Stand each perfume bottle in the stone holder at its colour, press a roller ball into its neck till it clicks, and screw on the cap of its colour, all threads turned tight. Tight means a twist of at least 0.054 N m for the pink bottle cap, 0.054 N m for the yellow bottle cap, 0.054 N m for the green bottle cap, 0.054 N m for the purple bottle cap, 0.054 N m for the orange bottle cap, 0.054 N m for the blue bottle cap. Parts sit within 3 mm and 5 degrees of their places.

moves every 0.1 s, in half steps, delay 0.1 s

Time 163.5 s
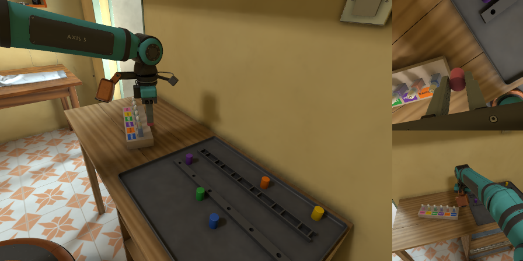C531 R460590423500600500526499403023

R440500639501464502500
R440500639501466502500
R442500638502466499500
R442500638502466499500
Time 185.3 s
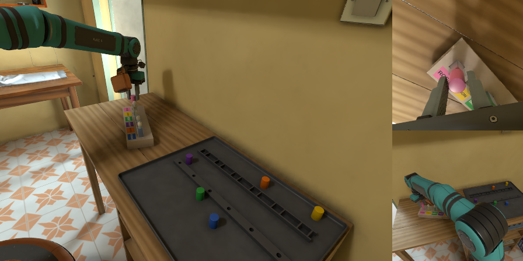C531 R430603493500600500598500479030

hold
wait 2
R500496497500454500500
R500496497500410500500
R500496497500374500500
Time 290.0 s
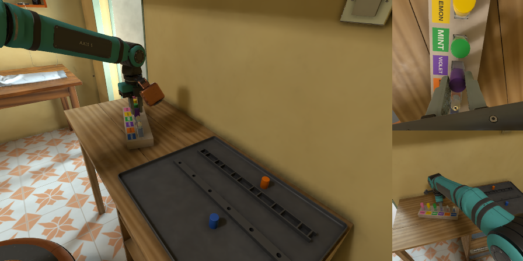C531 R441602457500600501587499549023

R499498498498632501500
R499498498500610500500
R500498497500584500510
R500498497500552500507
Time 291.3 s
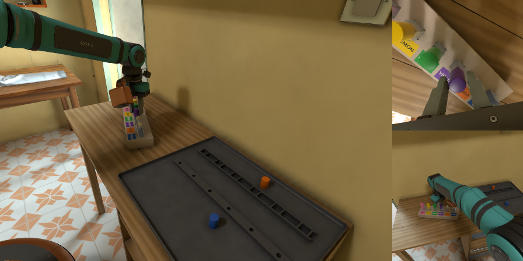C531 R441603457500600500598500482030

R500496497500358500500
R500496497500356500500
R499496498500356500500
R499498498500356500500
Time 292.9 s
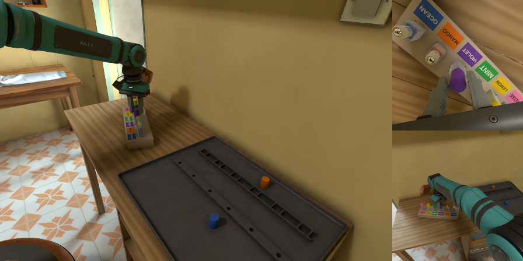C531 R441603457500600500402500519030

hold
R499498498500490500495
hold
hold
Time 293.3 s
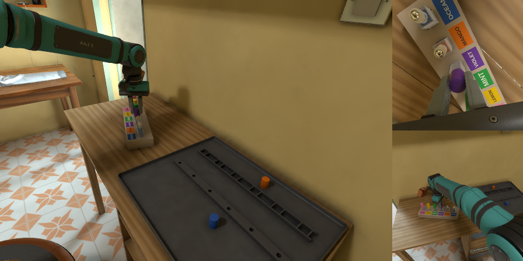C531 R441603457500600500400500497023

R499498498500508500500
R499498498501544502500
R499498498501588502500
R500498497500622500500
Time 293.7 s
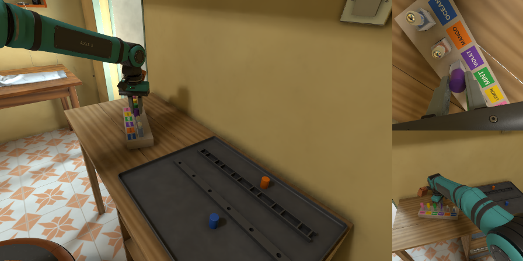C531 R441603457500600500400500508023

R500498497500638500500
R499498498500642500500
R499498498500644500500
R499498498499644498500
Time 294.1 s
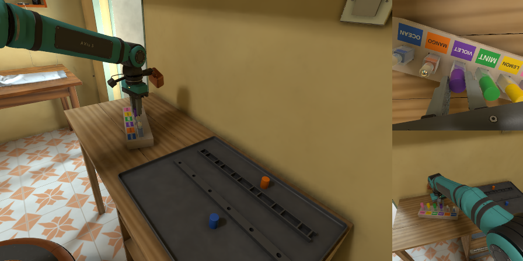C531 R441603457499600500433500574023

R499498498499644498500
R499498498499644498500
R499498498500644497500
R500498497502644499500
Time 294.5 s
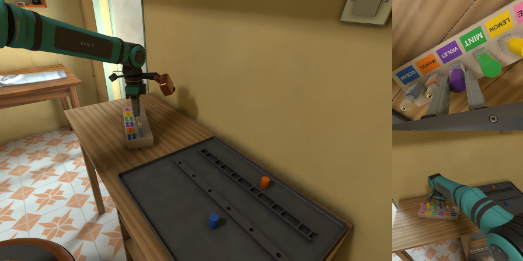C531 R441603457500600500507500600023

R500498497500644500500
R500498497500644500500
R499498498498644501500
R499498498500646500500
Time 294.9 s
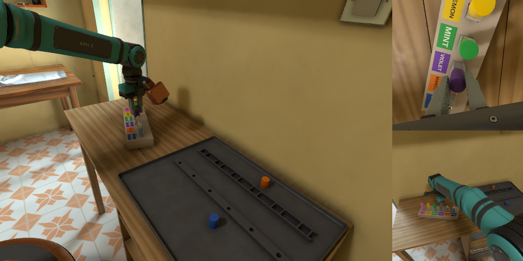C531 R441603457500600500576500565024

R499498498500640500500
R499498498500632500500
R502498499500610500500
R502498499500584500510
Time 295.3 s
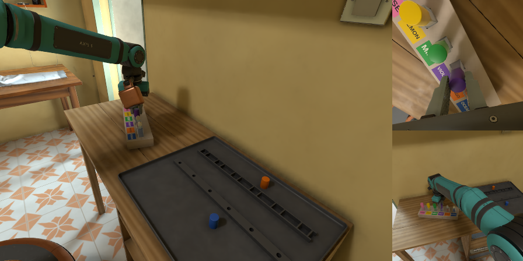C531 R441603457500600500600500494024

R500498497500554500500
hold
hold
R499496498
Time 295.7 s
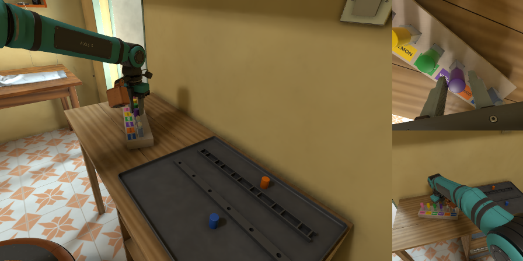C531 R441603457501600500594499465034

hold
hold
R499494498
R499474498
R502450496500496500504
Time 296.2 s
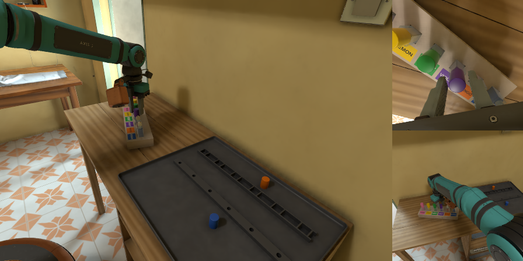C531 R441603457500600500593500464034

R510424487500478500500
R524412473500454500500
R551430448501424502500
R577458427501400502500
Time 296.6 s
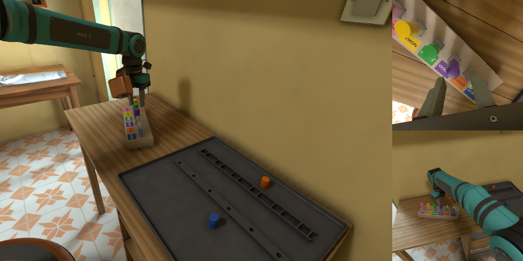C531 R443592455500600500598500478038

R596484412500386500500
R603494408500380500500
R603498408499378498500
R602498413499378498500
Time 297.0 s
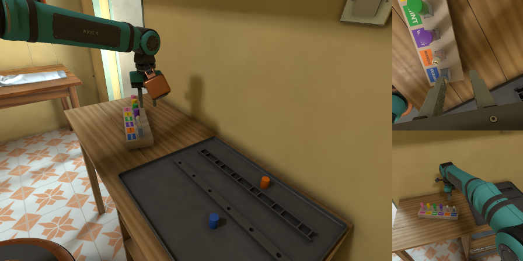C531 R458588442499600500592501539038

R597500416500378497500
R597498419500378497500
R598498421502378499500
R602498420499376498500
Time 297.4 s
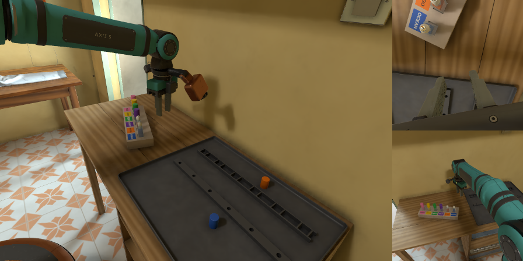C531 R474588429500600500547500588038

R607498416499376498500
R611500415499376498500
R611498415502378499500
R612498419502376499500
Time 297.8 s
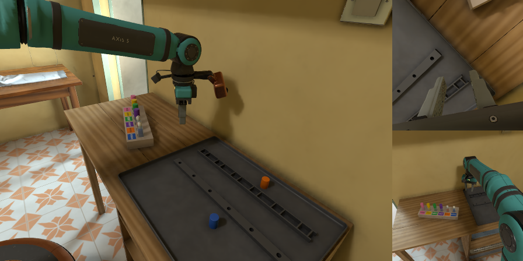C531 R491588416500600500480500598038

R609498422500376500500
R607498426500374500500
R606500427500372500500
R607502426500374500500
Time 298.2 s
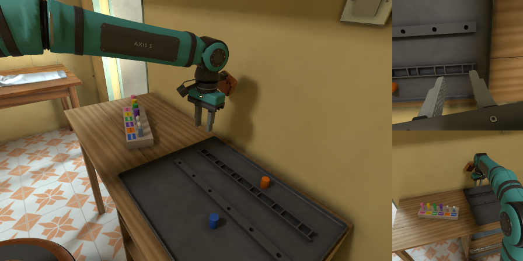C531 R509588404500600500422500562038

R612506425500378500500
R619510424499386498500
R622518425499400498500
R622526425500416500500
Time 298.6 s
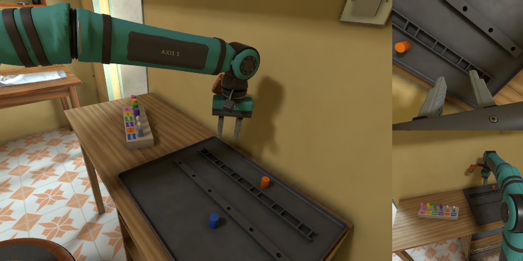C531 R528590392500600500400500500038

R619536427500430500500
R612550432500440500500
R600570442499450498500
R582584454499458498500
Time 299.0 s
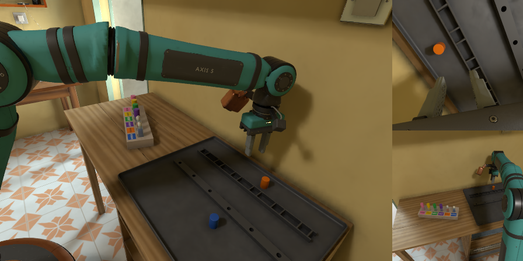C531 R547596381499600500408500461038

R553586470499468498500
R529572485499476498500
R509546495
hold
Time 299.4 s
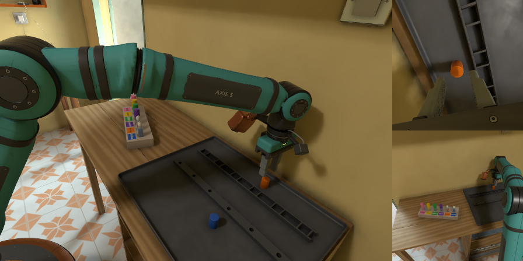C531 R557610376500600500416500445038

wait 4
R497496500
hold
R496494501
hold
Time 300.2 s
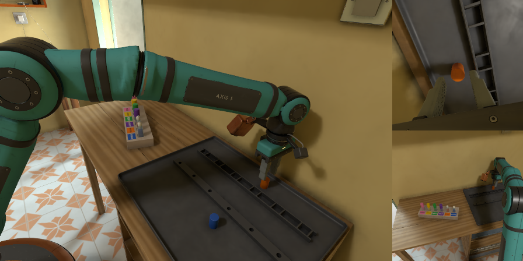C531 R557612376500600500417500444038

hold
hold
R498518501
R497538503
R497546503
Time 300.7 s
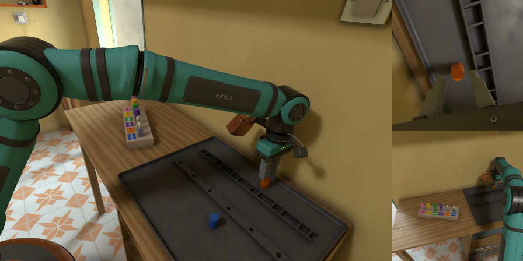C531 R557612376500600500417500444038

R498538501
R497520500
hold
R497500500
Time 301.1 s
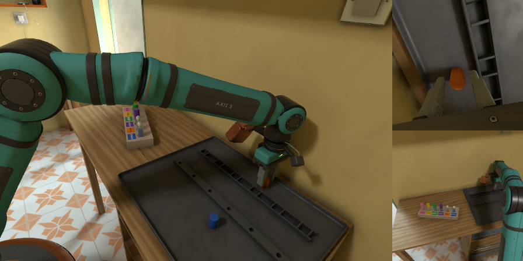C531 R557619377500600499417500444038

R497498500500500500482
hold
hold
hold
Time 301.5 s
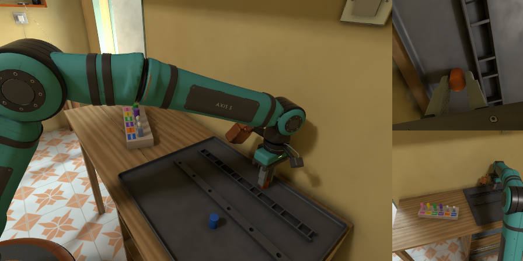C531 R556619377500600500417500444023

hold
R498496501502500499495
hold
hold
R497496500500500500500
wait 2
R497474500500492500500
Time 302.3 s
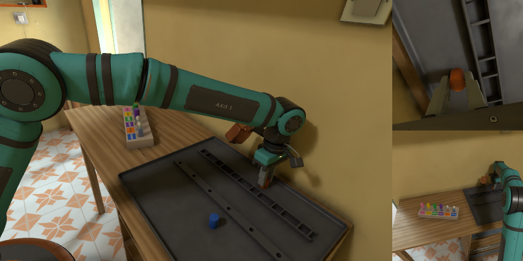C531 R556619377500600500417500444023

R494450502500482500500
R482418509500472500500
R464402522500464500500
R441398538500458500500
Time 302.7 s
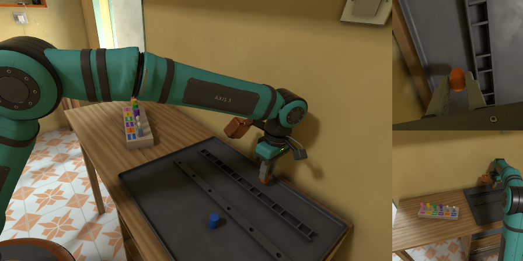C531 R555612377500600500423500436023

R418406551500456500500
R400422561500454500500
R392438567500454500500
R386454572500454500500
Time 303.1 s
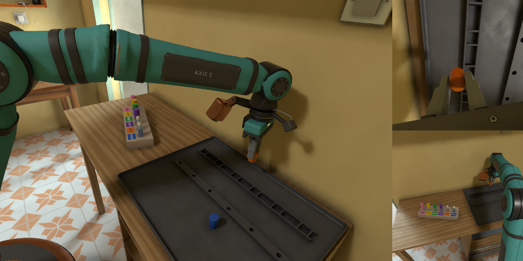C531 R543597385500600500441500419023

R381464573500454500500
R378474575500456500500
R376478575501456502500
R377484577501456502500
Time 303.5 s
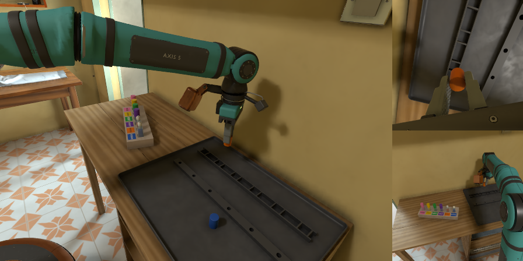C531 R524592397501600500463500407023

R378488575501454502500
R378492575500454500500
R378494575500454500500
R376496575498454501500
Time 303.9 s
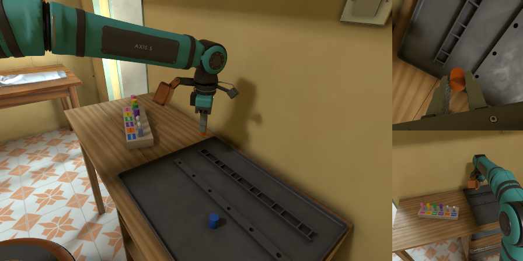C531 R505591409501600500488500401023

R376496575500454503500
R377498577501454502500
R377498577501454502500
R377498577500456500500
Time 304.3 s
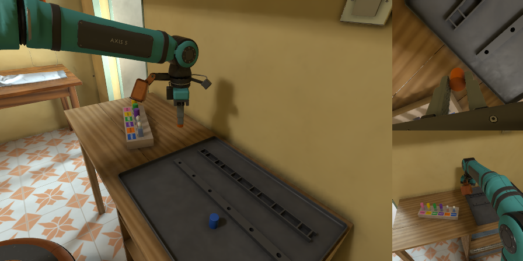C531 R485591421500600500514500401023

R378496575500456500500
R377498574501454502500
R379496573501454502500
R381498573501454502500
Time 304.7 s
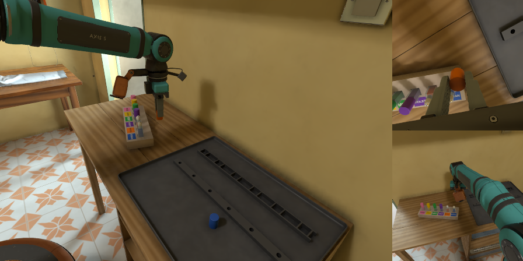C531 R466590433501600500538499407023

R387500571501456502500
R407504557501462502500
R430512541500468500500
R459512523500480500500
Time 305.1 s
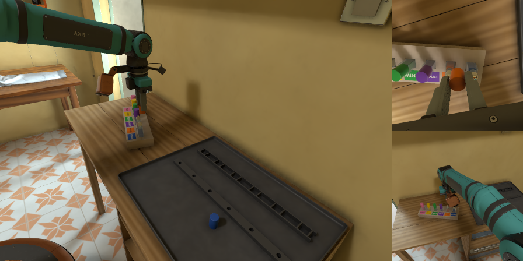C531 R448591444500600500559500419023

hold
hold
hold
hold
hold
